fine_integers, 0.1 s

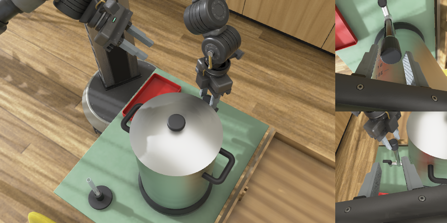R 549 -54 435, 57 59 -57, 72 -69 0, 35. L 676 76 281, 7 -12 -99, 100 0 7, 44. Camera 1101 -245 1108, -46 21 -86, 44 90 -2
54944,-5390,43533,-23026,-9807,-12011,3547,67561,7592,28085,21347,21173,-449,4364

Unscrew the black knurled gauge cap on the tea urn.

54926,-5400,43543,-23023,-9806,-12013,3547,67481,7591,28063,24056,17923,-176,4364
